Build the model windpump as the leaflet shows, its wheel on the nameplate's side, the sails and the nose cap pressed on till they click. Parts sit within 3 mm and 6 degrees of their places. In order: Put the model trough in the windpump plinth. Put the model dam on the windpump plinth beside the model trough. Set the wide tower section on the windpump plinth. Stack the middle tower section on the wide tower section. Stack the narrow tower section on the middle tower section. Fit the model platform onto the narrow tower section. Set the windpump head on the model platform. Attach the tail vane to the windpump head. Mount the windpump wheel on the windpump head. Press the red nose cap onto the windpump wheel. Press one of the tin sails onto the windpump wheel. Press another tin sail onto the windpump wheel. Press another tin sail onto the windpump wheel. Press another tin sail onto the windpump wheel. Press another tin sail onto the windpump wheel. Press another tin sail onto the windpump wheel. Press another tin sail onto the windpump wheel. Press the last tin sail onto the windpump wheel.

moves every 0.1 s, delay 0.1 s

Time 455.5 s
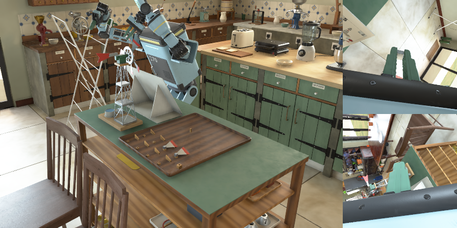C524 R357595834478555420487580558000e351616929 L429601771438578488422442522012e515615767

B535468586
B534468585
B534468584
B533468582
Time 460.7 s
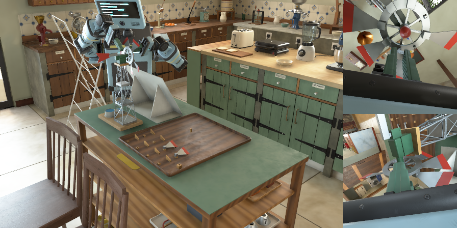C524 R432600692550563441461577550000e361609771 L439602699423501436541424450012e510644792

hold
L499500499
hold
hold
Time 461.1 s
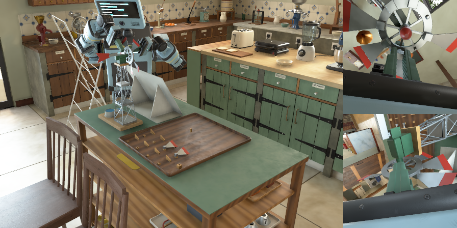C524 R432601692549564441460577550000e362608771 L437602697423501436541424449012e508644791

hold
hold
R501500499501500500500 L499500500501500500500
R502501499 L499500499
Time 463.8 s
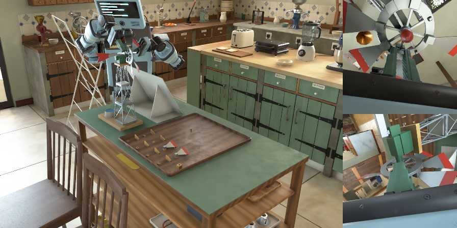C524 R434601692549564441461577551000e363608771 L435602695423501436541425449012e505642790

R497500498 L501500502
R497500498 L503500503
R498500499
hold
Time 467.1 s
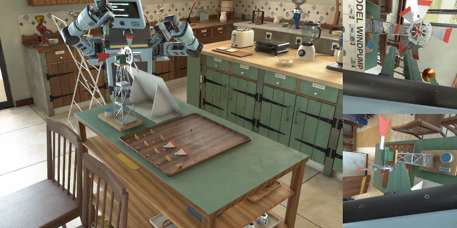C524 R407585720514561422431562537000e339596779 L474601732456555429442422475017e539622811

R501499500500500500500 L536489534499506466500
L531489525500506472500
R500500500 L522491515501504479500
L511495506502502488500
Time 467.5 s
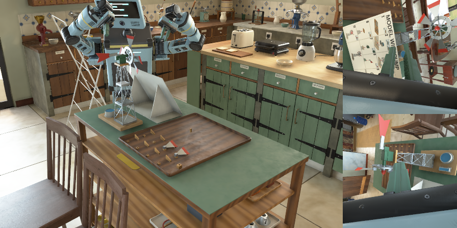C524 R407585721514561422431562537000e339596779 L487596743477568431413453482017e542613817

L503498501
L500500499
hold
hold
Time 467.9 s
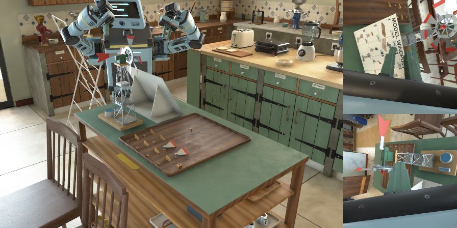C524 R407585720514561422431562537000e339596779 L488596743479570432412457482017e541612817

B499501497
B497503493
B495505488
B493507482
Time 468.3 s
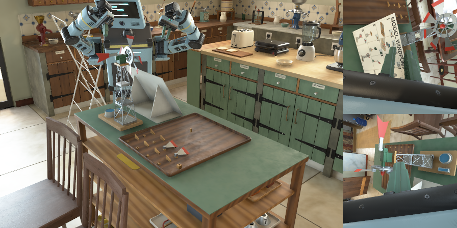C524 R404585722512561422432562538000e338596782 L486596743478570432411457484017e541612816

B491510477
B489512472
B488514467
B486515462
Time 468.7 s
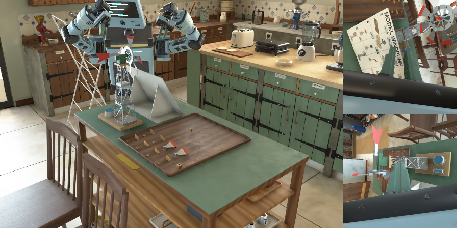C524 R396585728506561421435562544000e335596793 L480596743473570434410457491017e540612811

B484517458
B482520454
B481522449
B480523444
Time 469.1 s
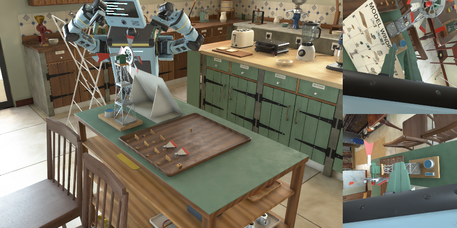C524 R384585741495561421442562552000e332596814 L468596744464570439410457503017e537612803

B478525441
B477527437
B476528433
B475530430
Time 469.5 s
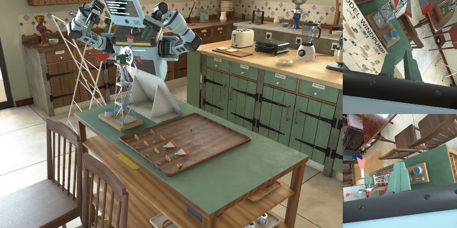C524 R369585761480561424453562562000e332596842 L453596748453570446412457520017e532612793

B473531428
B472532425
B472533422
B471535420
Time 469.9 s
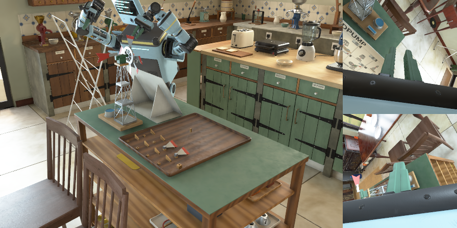C524 R359585784466561429466562570000e337596867 L439596755443570457418457537017e526612785

B471536418
B470536416
B470537414
B469537414
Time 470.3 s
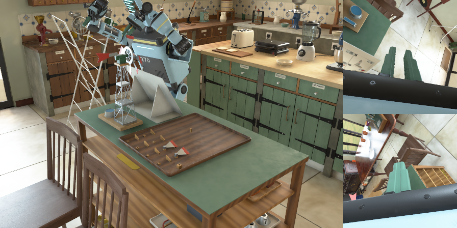C524 R352585819447561441486562577000e356596909 L420596769434570474431457558017e511612773

B469537413
B469538412
B469538413
B469537414
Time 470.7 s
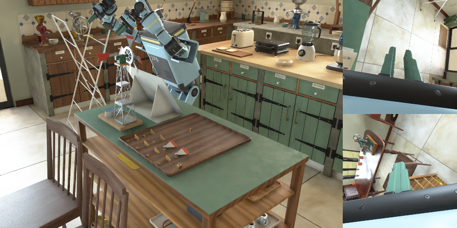C524 R355585853434561457507562578000e382596938 L408596787429570492449457574017e496612767

B469537413
B469537414
B469537415
B470536417
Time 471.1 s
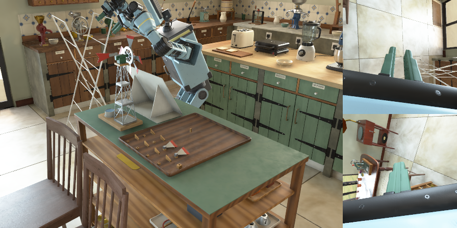C524 R366585885425561475527562573000e414596960 L400596807430570511470457585017e481612765

B471535419
B472534421
B472533423
B473532425
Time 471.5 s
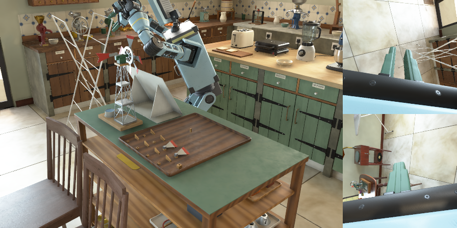C524 R383585910421561494543562565000e448596972 L398596827434570527490457590017e466612767

B474530428
B475529432
B476527435
B477526438
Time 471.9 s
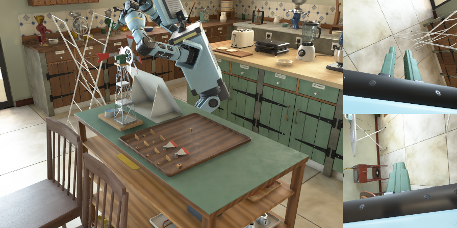C524 R403585928422561510556562555000e479596976 L400596844441570540509457590017e454612771

B479524443
B481523447
B482521451
B483518456
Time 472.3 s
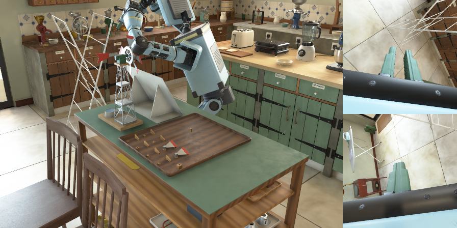C524 R420585940424561523564562545000e503596974 L404596856448570549524457587017e446612776

B485516460
B487515464
B488513469
B490510475
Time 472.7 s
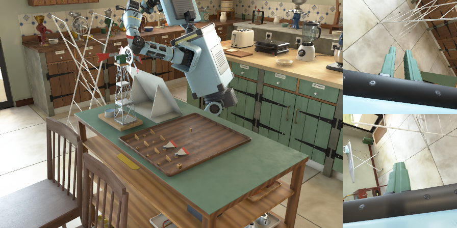C524 R433585946427561531569562538000e519596971 L408596865454570555533457584017e441612780

B492508480
B494506485
B496504490
B498502495
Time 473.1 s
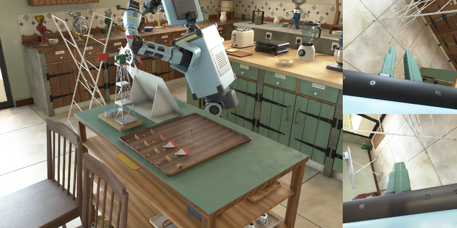C524 R439585948429561534570562534000e526596969 L410596868457570557537457582017e439612782

B498502500
B495505505
B489510510
B484515514
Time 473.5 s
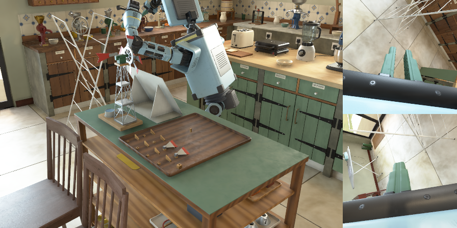C524 R439586945429562533570562535000e526596965 L411596865456570556536457583017e440612778

B479519518
B474522522
B469526526
B466529529
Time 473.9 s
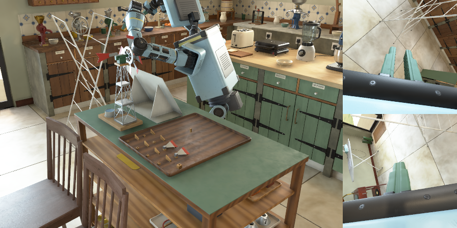C524 R438586923427562529568562539000e524596950 L415596842453570553531457585017e451612758

B463531532
B461533534
B459535535
B458536536
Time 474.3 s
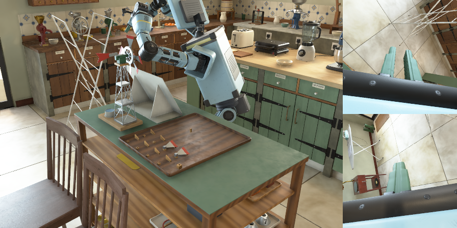C524 R441585890424561522563562546000e523596926 L426596807447570548522456587017e469612727

B457537537
B457537537
B458535536
B459534535
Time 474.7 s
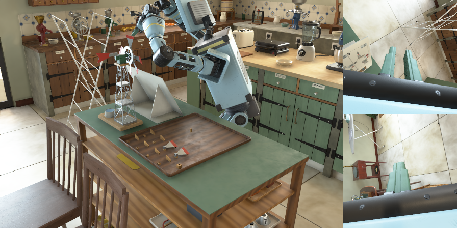C524 R447585854422561513558562553000e525596899 L441596770442570542512456589017e493612696

B462532533
B465530530
B468527527
B472524524
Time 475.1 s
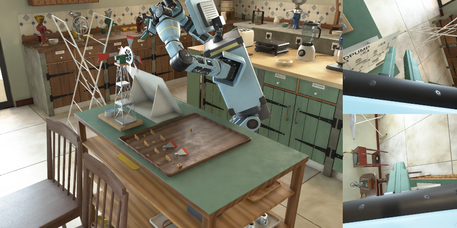C524 R454585829421561507553562557000e527596882 L456596744439570537505456590017e511612677

B477521521
B481517516
B486512512
B491507507
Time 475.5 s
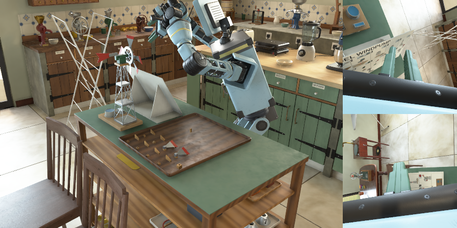C524 R461585810421561502550562561000e531596866 L468596725437570534500456590017e529612660

hold
hold
hold
hold
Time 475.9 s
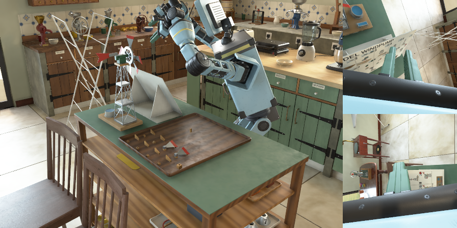C524 R461585809421561501549562561000e532596865 L469596725437570533499457590017e531612659

hold
hold
hold
hold
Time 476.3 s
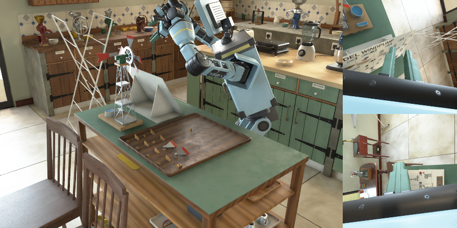C524 R462585809421561501549562561000e532596865 L469596725437570533499457590017e531612659

L502511485500498495514
L505522468499496490500
L507530454499495488500
L508534448498495488500
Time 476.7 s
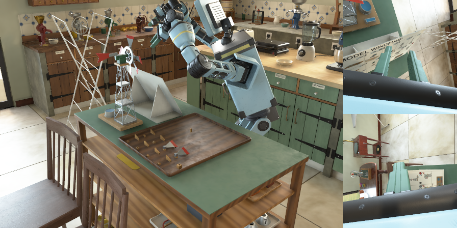C524 R462585809421561501549562561000e532596865 L470604713444577530490458590031e534616653

L508536446498495489500
L508536446498495490500
L508536446498495490500
L508536446498495490500
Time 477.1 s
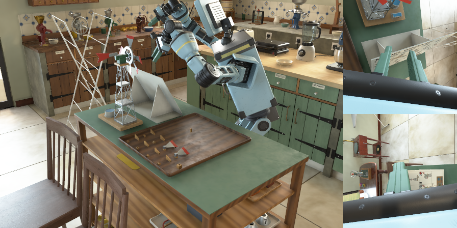C524 R462585809421561501549562561000e532596865 L474619690454586524477463590031e544624642

L508537447498495490500
L508537446498495490500
L508537446498495490500
L508536447497495491500
